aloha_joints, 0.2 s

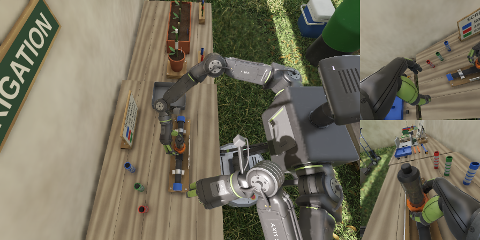R joints 101 12 -143 59 -162 -61 -55, 499 -5 101, -62 34 -71, 48 88 1, 51, tips 17 14 124, 23 79 125, 6 80 125, -10 43 56, -22 41 51. L joints 116 54 -74 119 85 -105 71, 417 217 364, 1 1 -100, -99 -17 -1, 68, tips 15 -6 125, 24 -88 126, 7 -88 125, -10 -40 66, -22 -39 59. Torso joints 404. Base. Camera 504 276 983, -1 -44 -90, -100 1 1
[2.021, 0.941, -1.293, 2.073, 1.478, -1.825, 1.236, 0.70, 0.015, -0.006, 0.125, 0.024, -0.088, 0.126, 0.007, -0.088, 0.125, -0.010, -0.040, 0.066, -0.022, -0.039, 0.059, 1.755, 0.209, -2.504, 1.032, -2.823, -1.060, -0.967, 0.53, 0.017, 0.014, 0.124, 0.023, 0.079, 0.125, 0.006, 0.080, 0.125, -0.010, 0.043, 0.056, -0.022, 0.041, 0.051, 0.404, 0.000, 0.000, 0.000]

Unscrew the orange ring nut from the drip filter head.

[2.020, 0.942, -1.293, 2.073, 1.479, -1.824, 1.236, 0.71, 0.015, -0.005, 0.125, 0.024, -0.089, 0.126, 0.007, -0.088, 0.125, -0.010, -0.040, 0.067, -0.021, -0.040, 0.059, 1.666, 0.092, -2.503, 0.755, -2.881, -1.324, -0.980, 0.37, 0.020, 0.058, 0.110, 0.022, 0.061, 0.122, 0.006, 0.062, 0.120, -0.010, 0.043, 0.056, -0.021, 0.041, 0.051, 0.404, 0.000, 0.000, 0.000]
